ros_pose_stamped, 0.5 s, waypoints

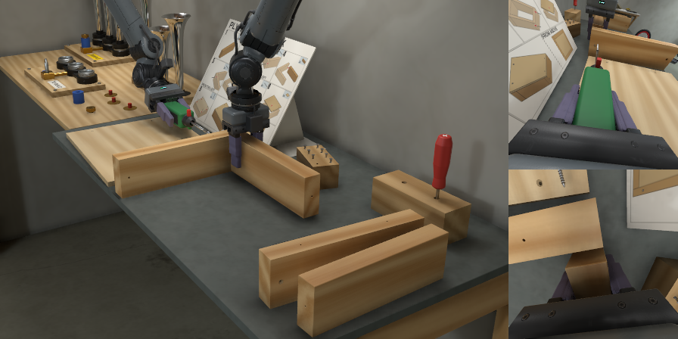R 281 -64 45, 0 0 -100, 97 26 0, 42. L 191 241 52, 25 -91 -33, -97 -26 -1, 46. Base. Camera -108 -1380 612, 27 88 -40, 95 -30 0
right_pose: {position: {x: 0.2815, y: -0.0640, z: 0.0454}, orientation: {x: 0.610, y: 0.792, z: -0.002, w: 0.000}}
right_gripper: {position: 0.0421}
left_pose: {position: {x: 0.1913, y: 0.2411, z: 0.0519}, orientation: {x: 0.647, y: -0.498, z: 0.460, w: 0.350}}
left_gripper: {position: 0.0460}
base: {forward: 0.0000, left: 0.0000, turn_left: 0.000}

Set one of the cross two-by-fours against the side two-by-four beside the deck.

right_pose: {position: {x: 0.2825, y: -0.0632, z: 0.0459}, orientation: {x: 0.610, y: 0.792, z: -0.006, w: 0.006}}
right_gripper: {position: 0.0323}
left_pose: {position: {x: 0.1926, y: 0.2386, z: 0.0499}, orientation: {x: 0.647, y: -0.499, z: 0.459, w: 0.349}}
left_gripper: {position: 0.0364}
base: {forward: 0.0001, left: 0.0002, turn_left: 0.000}
